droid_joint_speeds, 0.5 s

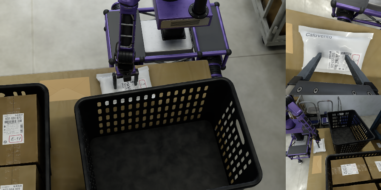R joints -48 48 12 112 -24 23 -17, 254 373 37, -1 -1 -100, -99 -10 1, 80. Torso joints 58. Camera 395 1400 1868, -10 -46 -88, -99 13 5

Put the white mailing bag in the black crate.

[-0.01, -0.01, -0.01, 0.02, -0.01, -0.03, 0.00, 0.20, -0.001]
